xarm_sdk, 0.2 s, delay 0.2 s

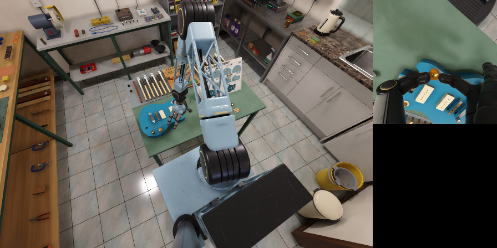R 587 -92 102, -2 3 -100, -44 90 4, 17, tips 0 -22 158, 30 114 166, 0 18 160, -30 114 166. Camera -1 172 1111, 43 -23 -87, -48 -88 0
arm.set_servo_cartesian([586.6, -91.8, 102.1, 177.9, -0.1, -153.8])
arm.set_gripper_position(92)
arm.move_thumb(0.0, -21.9, 157.6)
arm.move_index(30.3, 113.5, 165.7)
arm.move_middle(0.0, 17.9, 160.0)
arm.move_ring(-30.3, 113.5, 165.6)

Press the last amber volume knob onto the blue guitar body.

arm.set_servo_cartesian([608.4, 34.5, 96.8, 177.9, -0.1, -153.3])
arm.set_gripper_position(75)
arm.move_thumb(0.0, -21.2, 157.1)
arm.move_index(30.3, 114.0, 165.6)
arm.move_middle(0.0, 16.6, 159.3)
arm.move_ring(-30.3, 113.1, 165.4)
